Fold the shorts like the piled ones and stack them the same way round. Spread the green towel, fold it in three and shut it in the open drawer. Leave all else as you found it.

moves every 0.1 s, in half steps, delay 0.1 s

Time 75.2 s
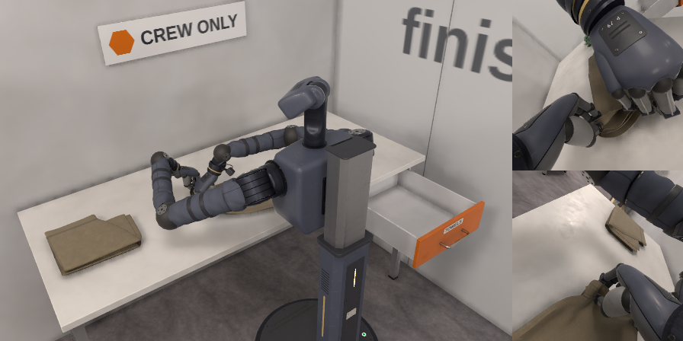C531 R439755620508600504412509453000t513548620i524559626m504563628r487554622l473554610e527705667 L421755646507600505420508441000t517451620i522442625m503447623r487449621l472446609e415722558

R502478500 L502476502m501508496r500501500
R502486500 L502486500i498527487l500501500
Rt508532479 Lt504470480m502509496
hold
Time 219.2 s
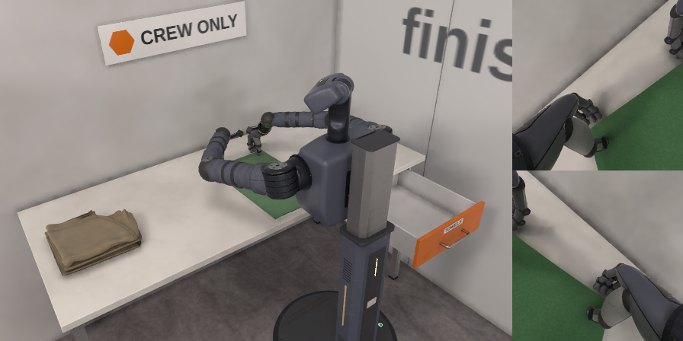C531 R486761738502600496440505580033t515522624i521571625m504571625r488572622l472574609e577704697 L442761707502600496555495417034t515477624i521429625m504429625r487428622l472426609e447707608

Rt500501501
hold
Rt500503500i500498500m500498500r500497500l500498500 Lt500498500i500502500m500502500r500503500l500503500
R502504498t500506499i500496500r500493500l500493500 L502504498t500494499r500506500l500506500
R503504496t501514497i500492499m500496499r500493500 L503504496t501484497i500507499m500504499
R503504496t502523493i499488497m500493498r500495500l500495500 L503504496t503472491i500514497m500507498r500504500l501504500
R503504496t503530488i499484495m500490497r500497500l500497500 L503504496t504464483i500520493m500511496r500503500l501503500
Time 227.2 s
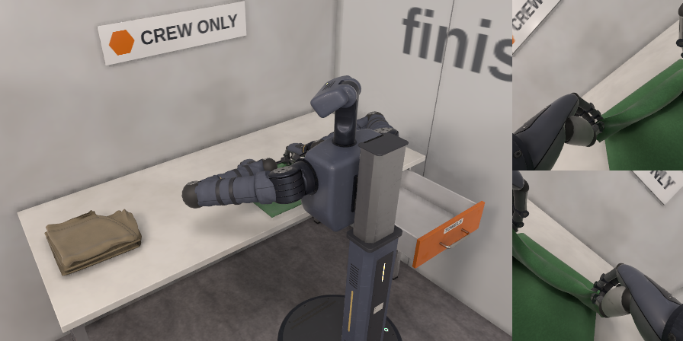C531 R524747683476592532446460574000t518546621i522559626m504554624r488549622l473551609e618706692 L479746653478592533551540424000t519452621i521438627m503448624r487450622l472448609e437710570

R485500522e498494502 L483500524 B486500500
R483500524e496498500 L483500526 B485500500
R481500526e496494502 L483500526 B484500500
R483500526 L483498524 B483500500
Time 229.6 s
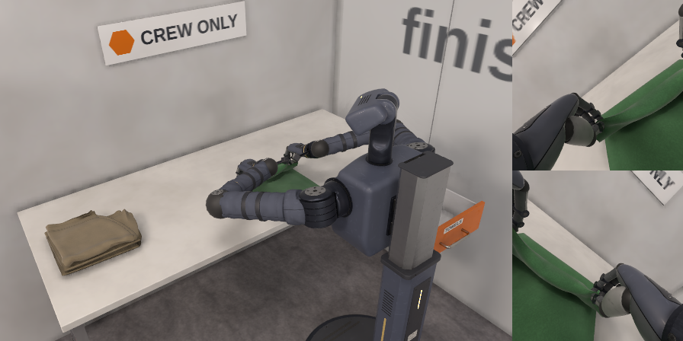C531 R525747682476592532446460574000t518546621i522559626m504554624r488549622l473551609e629702663 L479746653477592533551540424000t519452621i521438627m503448624r487450622l472448609e460706549

R497500504 L497500504 B497500500
hold
hold
hold
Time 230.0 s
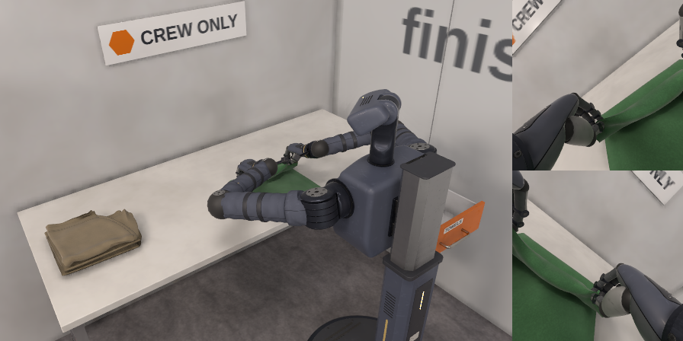C531 R525747682476592532446460574000t518546621i522559626m504554624r488549622l473551609e630702662 L479746653478592533551540424000t519452621i521438627m503448624r487450622l472448609e461706548

R492496515504500503500 L491498511504500503500
R485492528509500507500 L481494523511500507500
R485494526511500509500 L481496525513500506500
R490498519511500509500 L486498518511500507500
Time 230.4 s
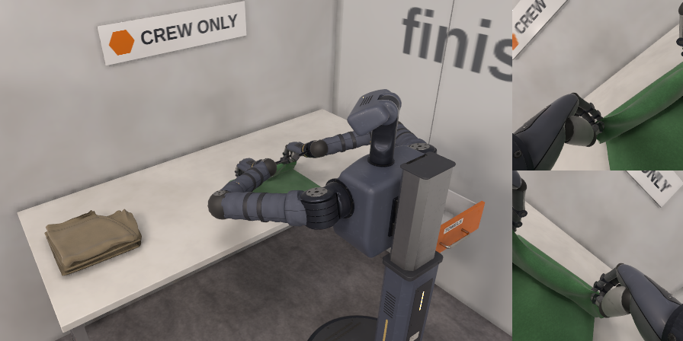C531 R523746686474590535447456572000t518546621i522559626m504554624r488549622l473551609e629703662 L477745656475590536550544425000t519452621i521438627m503448624r487450622l472448609e461707549

R494500513511500509500 L493500509511500509500
R499502506511500509500 L496502502513500508500
R502510500511500507500 L500510498513500506500
R505518493511500507500 L503520494511500507500
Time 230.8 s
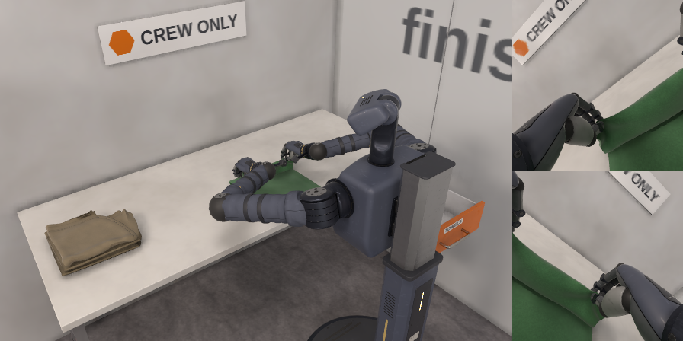C531 R521745689468585543450447568000t518546621i522559626m504554625r488549622l473551609e629706661 L475745659470585544547553429000t519452620i521438627m503448624r487450622l472448609e462710549

R510528487509500509500 L508528487511500507500
R512534482509500507500e509524495 L512532482509500507500e503522488
R508522487507500505500m501488494 L508522487
L503508496502500502500
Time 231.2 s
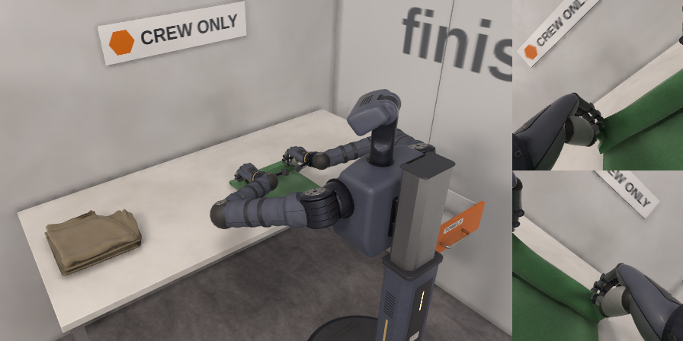C531 R523751687464580549452439564000t518546621i522559626m504554625r488549622l473551609e631711660 L477751657466580550544561434000t519451620i521438627m503448624r487450622l472448609e463715546

hold
Ri497471486
L500498500
Rt504534478
R498494502498500498500 L498494502498500498500
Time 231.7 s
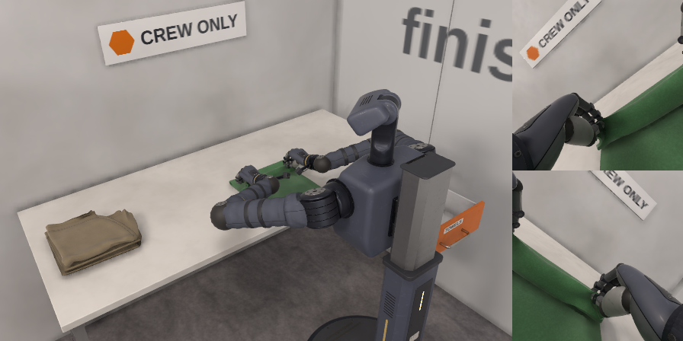C531 R523752686463579550453438563000t518546621i522559626m503554625r488549622l473551609e631712660 L477752656466579551543562434000t519451620i521438627m503448624r487450622l472448609e463715546

R493480509493500495500 L493480509496500497500
R488466518491500493500 L488464518491500495500
R484460520491500493500 L485460522489500493500
R483464522489500493500 L485464522489500491500
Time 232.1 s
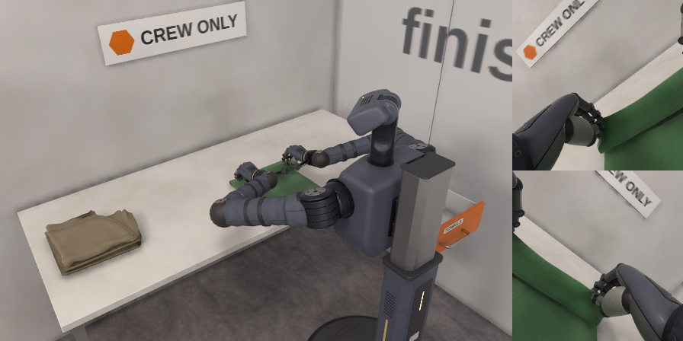C531 R522748688466582546451442566000t517546621i522559626m503554625r488549622l473551609e630708661 L476748658468581548545558432000t519451620i521438627m503448624r487450622l472448609e462712547

R483468524489500491500 L485468524489500491500
R481468526491500491500 L481470526489500493500e503466524
R478470533491500493500e474464503 L478472533489500493500e505464528
R476474537489500493500 L474472537489500493500
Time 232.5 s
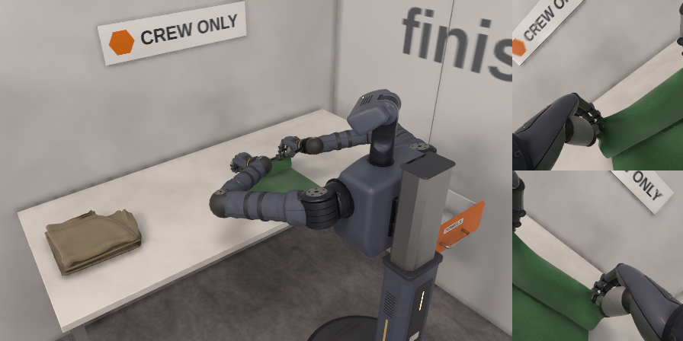C531 R518741693471587540448451570000t517546621i522559626m503554625r488549622l473551609e626702662 L472741663473587541548549427000t519452620i521438627m503448624r487450622l472448609e462706552

R473476540489500491500 L473474542489500493500
R473476540489500491500 L473478540489500493500
R478480533489500493500 L478480533489500491500
R487486522491500495500 L486486520491500493500
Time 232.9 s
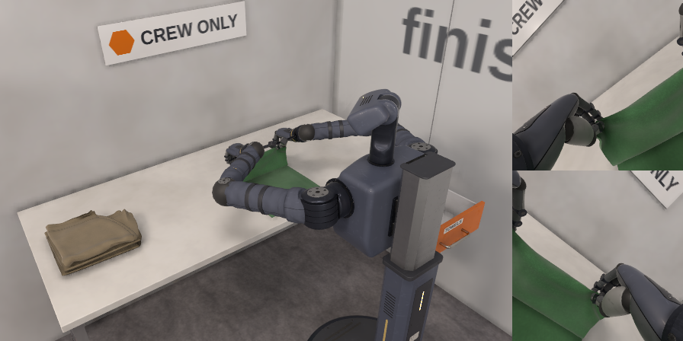C531 R512736702476592532445460574000t517546621i522559626m503554625r488549622l473551609e618695662 L466736672478592533550540423000t519452621i521438627m503448624r487450622l472448609e465700559

R498496504500500498500 L498496504500500500500
R508506487506500503500 L508508487507498505500
R521518471511500507500e531514504 L518518470511498507500e487514475
R526524463511500509500 L525524461513500508500
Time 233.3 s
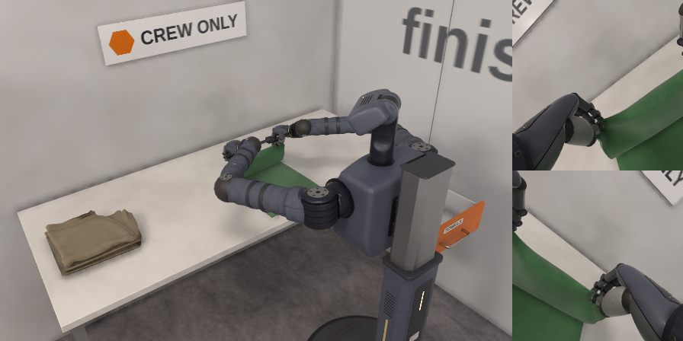C531 R512735703478593531445462574000t517546621i522559626m503554625r488549622l473551609e617694662 L465735673479592532551538423000t519452621i521438627m503448624r487450622l472448609e466699560

R528526462511500511500 L525526461511500509500
R524526465511500511500 L522528465511500507500
R520530469511500509500 L521528471511500507500
R517532472511500507500 L519532472511500507500
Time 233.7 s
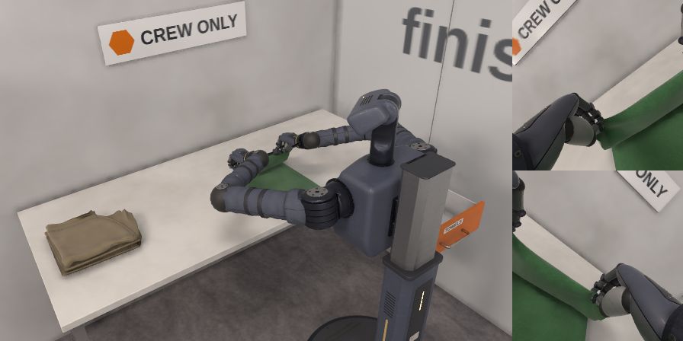C531 R517740695471587539448451570000t517546621i522559626m503554625r488549622l473551609e625700662 L471740665473588540549548427000t519452620i521438627m503448624r487450622l472448609e463704553

R517532474511500507500e516526496 L517534474511500509500
R515530478509500507500 L515530478509500507500
R509518489 L509516489504500503500
hold
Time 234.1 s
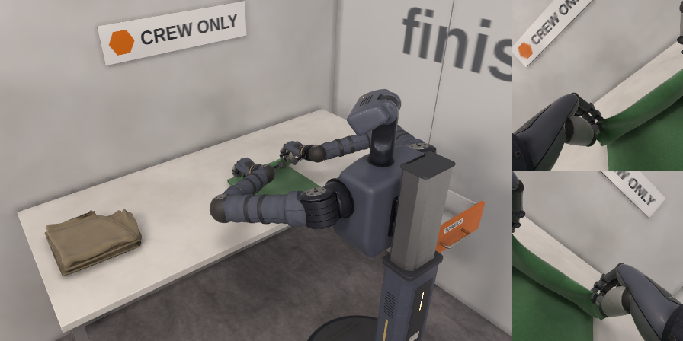C531 R520747690466582546451443566000t517546621i522559626m503554625r488549622l473551609e628707661 L474747660468582547546557431000t519451620i521438627m503448624r487450622l472448609e463711549

R500500500 L500500500
hold
R502502498502500500500 L502502498502500500500
R505508491504500503500 L507510491504500502500
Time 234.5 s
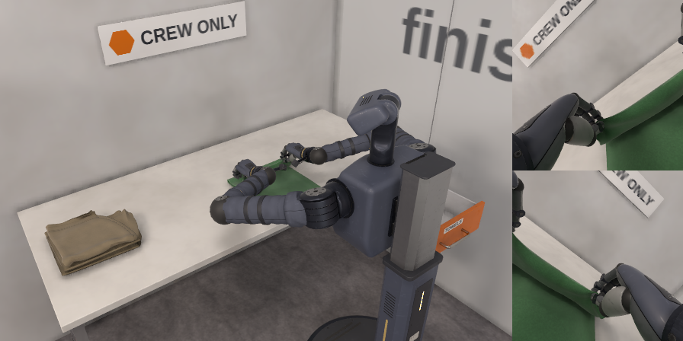C531 R520747690466582546451443566000t517546621i522559626m503554625r488549622l473551609e629707661 L474747660468582548545557432000t519451620i521438627m503448624r487450622l472448609e463712549

R510516487507500505500 L510516485507500505500e499510490
R510520485507500505500 L510520483507500505500
R510522485507500505500 L510522485507500505500
R508522487507500505500 L508522485507500505500
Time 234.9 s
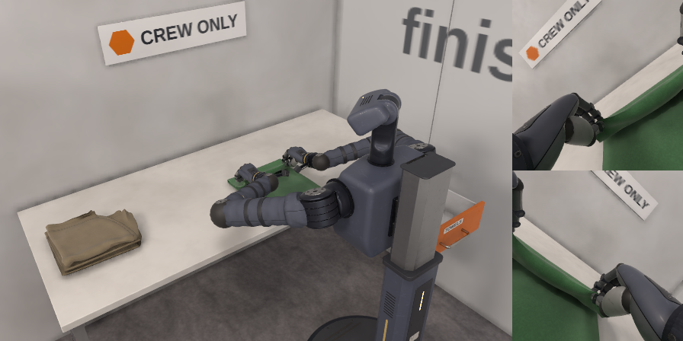C531 R522751687463579550453438563000t517547621i522559626m503554625r488549622l473551609e630711660 L476751657466579551543562434000t519451620i521438627m503448624r487450622l472448609e463714547

R508522487507500505500 L508522487506500503500
R509522489506500503500 L509524489506500503500
R507522489504500503500 L507522489504500503500
L503512494
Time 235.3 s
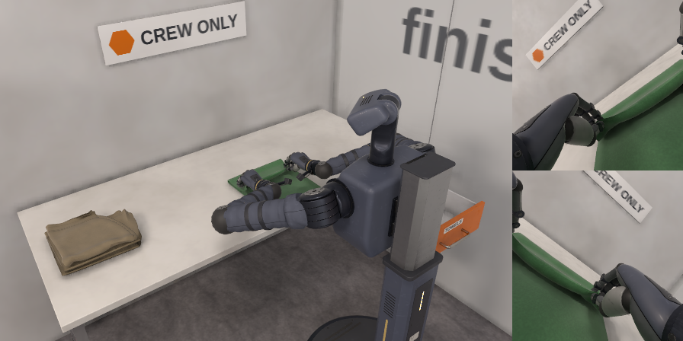C531 R524755684461575553455434560000t517547621i522559626m503554625r488549622l473551609e631715659 L478756654463575555541566437000t519451620i521438627m503448624r487450622l472448609e463719545

hold
hold
R502500500
Rt504533479i498472487m502489494e498494502 Lt502470481i498530487m502509496
R502500498496500497500t501522489i498479492m501493497r500503500l500503500 L502498500496500497500t500481490i499523491m501505497r500497500l500498500
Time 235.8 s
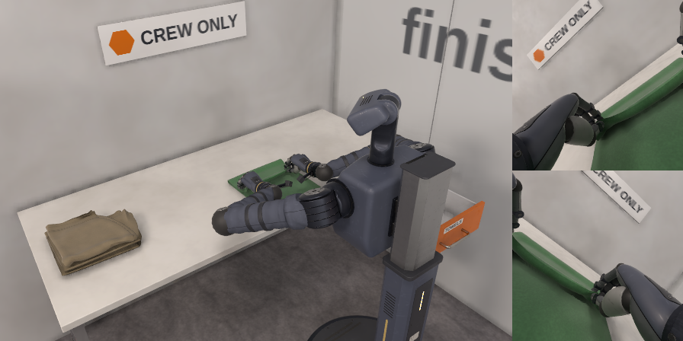C531 R524757684460574554456433560000t517547621i522559626m503554625r488549622l473551609e632717658 L478757654463575555541567438000t519451620i521438627m503448624r487450622l472448609e464720544

R502498498491500493500t499500499i499492497m501501499r500509500l500505500 L502498498491500493500t497502500i499510496m501497500r500492500l500495500
R502498498489500491500t498488503i500499499m500505500r500511500l500508500 L502500496489500493500t495514503i499503498m500494501r500492500l500493500
R502498496489500491500t498486503i500500499m500506500r500509500l500509500 L503500496489500493500t495517503i499502498m500492501r500491500l500492500
R502498496489500493500t498485502i500503498m500508500r500506500l499509500 L502498498489500493500t494518504i499499499m500491502r500493500l500493500
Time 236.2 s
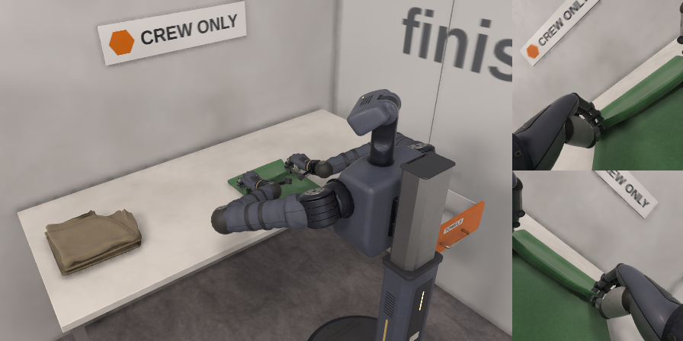C531 R525757683464580549452440564003t516540623i521559626m504557625r488558621l473557609e632714659 L479757653466580550544561434003t518459622i521440625m504443625r487443622l472442609e463719544

R503500496489500493500i500504499r500504500l500507500 L502498498489500493500t498511501i500495500m500493500r500494500l500493500e495482505
R503500496489500491500t500496500i500505500m500504500r500504500l500505500 L502500496489500491500t500504500i500495500m500496500r500496500l500494500
R502500498491500491500t500497500i500506501m500504500r500506500l500506500 L502500496489500493500t501502500i500495501m500496500r500495500l500494500
R502500498491500493500 L502500496489500493500i500496500
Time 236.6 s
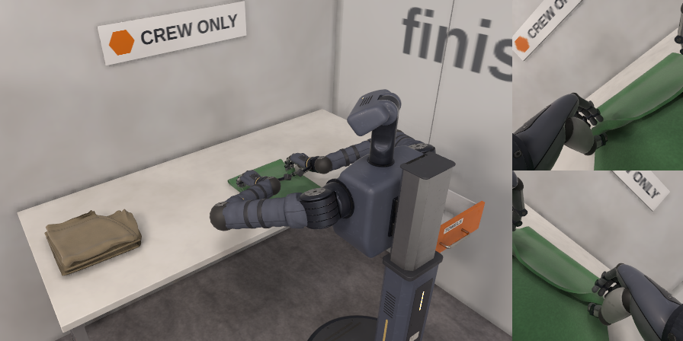C531 R526757682469585542449448569021t515528624i521564625m504564625r487564621l472566609e631712660 L479757652471585543547552429022t515472624i521436625m504435625r487436622l472433609e462715545

R502500496489500493500t500496500i500505500m500505500r500505500l500505500 L504500498489500493500t500504500i500495500m500495500r500495500l500495500
R502498498489500491500 L504498498489500491500m500497500
R502498498489500491500t500497500r500503500l500503500e493478505 L502498498489500491500r500497500
R502500496487500490500i500501500l500501500 L502500496487500490500m500499500
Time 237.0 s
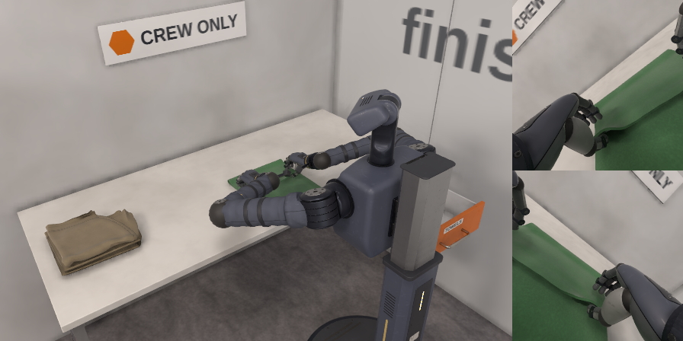C531 R526757681474590535446457572029t515525624i521569625m504569625r487570621l472572609e631710660 L480757651476590536550543425030t515476624i521430625m504430625r487430622l472428609e462713546

R501500494484500488500i500501500m500501500l500501500 L503502496483500490500t500501500i500499500
R503502494482500488500 L503500496482500488500
R505502493482500488500t500499500i500501500 L505500493482500488500m500499500l500499500
R507500491482500486500 L507500491482500488500e499480510
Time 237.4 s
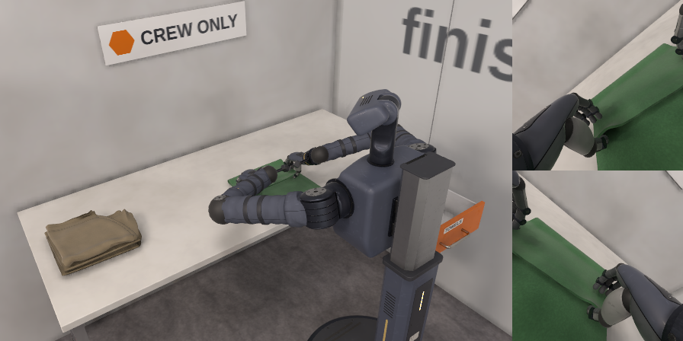C531 R527758680482596524443470577032t515524624i521570625m504570625r487571622l472573609e629705661 L481758650484596525553529420032t515477624i521429625m504430625r487429622l472428609e462710547

R507498489484500486500i500501500m500501500r500501500l500501500 L507500489483500490500t500501500i500499500r500499500e499480508
R508500487487500490500 L508500485487500492500e498486502
R512502482489500493500t500499500 L512500482489500493500m500499500l500499500
R516500480493500495500 L514502480491500493500
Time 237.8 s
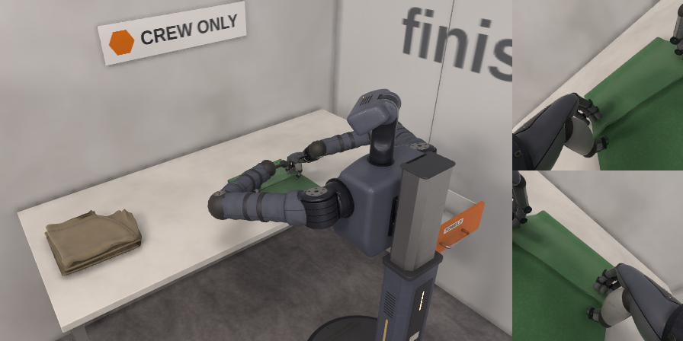C531 R529758677491599512441484579033t515523624i521571625m504571625r487572622l472574609e628702662 L483758646491599514555516418034t514477624i521429625m504429625r487428622l472427609e461707549

R515498478493500495500i500501500m500501500l500501500 L515500478493500495500t501501500r500499500
R513500478493500495500 L515500476494500497500
R514498480496500497500 L513498478494500497500
R514494480 L512494480
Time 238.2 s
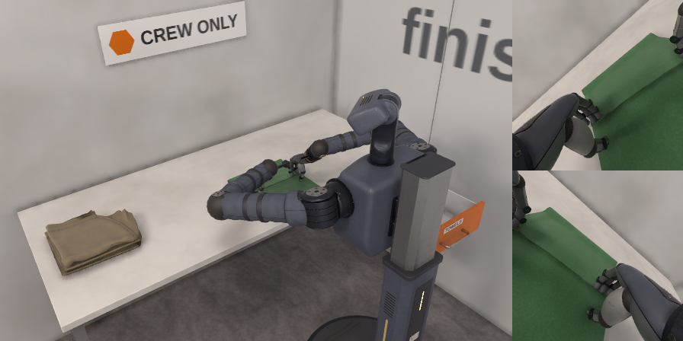C531 R532758672494600508441490580035t514522624i521572625m504572625r487572622l472574609e629702662 L487758641494599508555510417035t515478624i521428625m504428626r487427622l472426609e461706547

R514490480 L512490482
R512486482500500498500 L512486482
R510480483e508484503 L512480482
R510476485e510484503 L512476484
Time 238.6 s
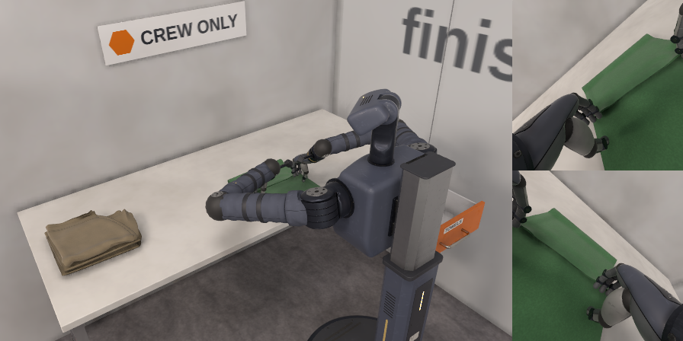C531 R535756668495600507441491580035t514522624i521572625m504572625r487572622l472574609e631701662 L489756637495600507555509417035t515478624i521428625m504428626r487427622l472426609e460705546

R510480487e506486501 L510478487
R505488491 L505488491
hold
hold
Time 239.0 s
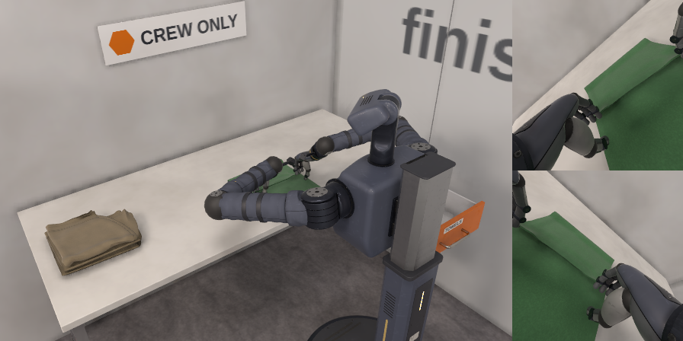C531 R537752665495600507441491580035t514522624i521572625m504572625r487572622l472574609e632698662 L491752635495600507555509417035t515478624i521428625m504428626r487427622l472426609e459704545

hold
R515498488i500499500m500499500l500499500 L514498486t500499500m500501500r500501500
R529496476500500502500t501501500i499500500m500501500r500499500l500498500 L529494470t499500500r500502500l501501500
R533494472t501506499i500498500m500499500 L534494464t500495499i500502499m500502499e495496491
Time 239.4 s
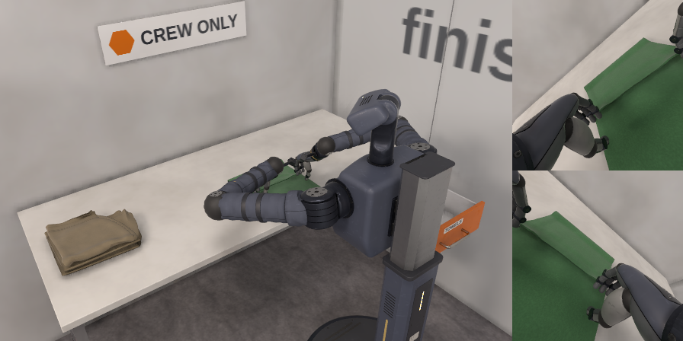C531 R539752664495600507441491580034t514522624i521572625m504572625r487572622l472574609e633698662 L493752633495600507555509417035t515478624i521428625m504428626r487428622l472426609e459704544

R531496472502502500500t500502500i500497500m500497500r500498500l501498500 L532496464502500500500t500498500i500502500m500502500r500502500l500502500e497496492
R529500472t501507499i500496500m500498500 L528500466t501493499i500503500m500502500
R527500471500502500500t500499500i500498500m500498500r500498500l500498500 L526502465500500502500t500499500i500501500r500502500l500502500
R526500469t500503500i500498500l500499500 L526500465t500496500i500502500m500502500
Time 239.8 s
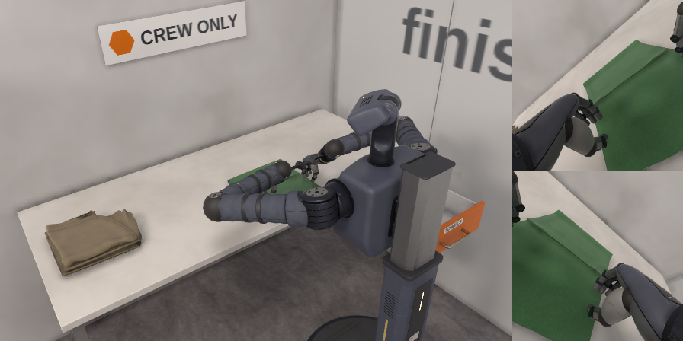C531 R545751657494600508442490581027t515528624i521569625m504570625r487570622l473572609e638698662 L499751625495599509555510417027t515473624i521431625m504431625r487430622l472428609e458704542

R526500469t500506499i500496499m500498500l500499500 L528500464t500492498i500504499m500503499
R524506465500500500500t500499500i500499500m500499500 L526506465t499500500i500500501m500501500
R524514463r500499500e508506499 L524514463t500503501l500501500
R522524467t500495501i500502501m500499500e504510498 L522522467t500506502i500499501
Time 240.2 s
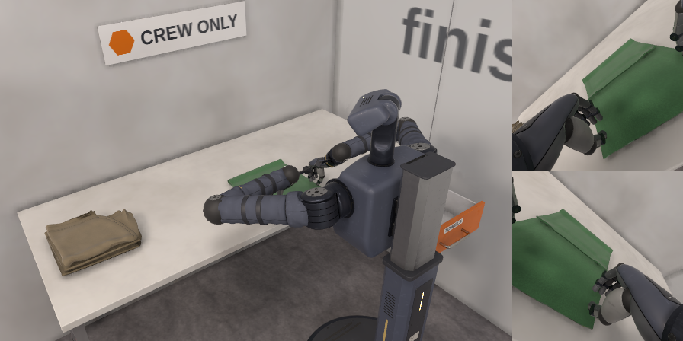C531 R551752650494599508442490581023t515529623i521566625m504568625r487569621l473571609e641700661 L505752617494599509555511417022t515470623i521433625m504433625r487431622l473429609e458706541

R519528472e504516498 L521530473t500503501
R514536480e502518498 L514538482
R507538489 L507538489
R502526496 L502524496
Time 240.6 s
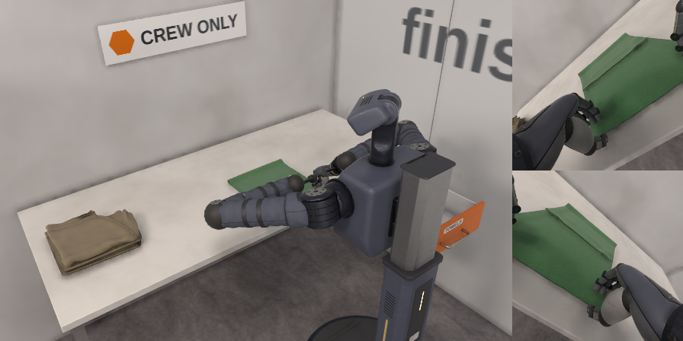C531 R554759644494599508442490581027t515526624i521568626m504568625r487568621l473571609e642703661 L509759612494599508555510417027t515474625i521432626m504432625r487431622l472430609e459710540

hold
L500506500t500501500
R500504502
Ri500498499r500497500l500497500 Lt500501500i500502499r500504500l500504500
R498504502502500500500t500504499i500496499m500499500r500494500l500493500 L498504502t501496499i500504499m500501500r500507500l500507500
